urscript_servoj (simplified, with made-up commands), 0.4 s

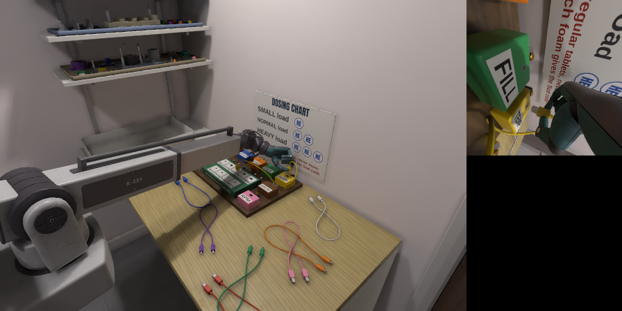R joints -7 78 297 -70 -69 21, 868 -100 88, -23 -85 -47, 97 -26 -1, 0, tips 17 37 104, 19 60 103, 7 33 70, -8 29 65, -17 31 56. Torso joints 702. Base. Camera 58 -603 693, 60 63 -49, 72 -70 -3
servoj([-0.1209, 1.3696, 0.297, -1.2245, -1.1992, 0.3690])
rq_move(255)
set_thumb([0.017, 0.037, 0.104])
set_index([0.019, 0.060, 0.103])
set_middle([0.007, 0.033, 0.070])
set_ring([-0.008, 0.029, 0.065])
set_little([-0.017, 0.031, 0.056])
set_torso([0.702])
set_base([0.000, 0.000, 0.0000])

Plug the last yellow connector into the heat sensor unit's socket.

servoj([-0.1271, 1.3531, 0.299, -1.2480, -1.2014, 0.4168])
set_thumb([0.022, 0.068, 0.076])
set_index([0.027, 0.030, 0.074])
set_middle([0.007, 0.033, 0.069])
set_ring([-0.008, 0.029, 0.063])
set_little([-0.016, 0.031, 0.057])
